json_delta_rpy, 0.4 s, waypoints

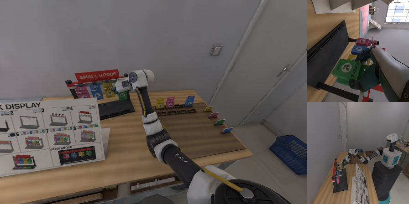R 697 -177 178, 75 -7 -66, 10 99 1, 51, tips 15 14 124, 24 80 126, 6 80 125, -10 43 56, -22 42 51. Base. Head -31 33. Camera 128 -49 539, 65 -43 -62, -51 -86 6

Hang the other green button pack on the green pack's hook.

{"arm": {"position": {"x": 33.0, "y": -3.7, "z": -3.0}, "rotation": {"roll": -0.1, "pitch": 0.8, "yaw": 0.5}, "grip": 0.38, "thumb": {"thumb_x": 0.2, "thumb_y": 11.1, "thumb_z": -0.9}, "index": {"index_x": -0.5, "index_y": -6.6, "index_z": -0.9}, "middle": {"middle_x": -0.6, "middle_y": -5.0, "middle_z": -0.9}, "ring": {"ring_x": -0.1, "ring_y": 0.2, "ring_z": -0.3}, "little": {"little_x": 0.5, "little_y": -0.3, "little_z": 0.2}}}
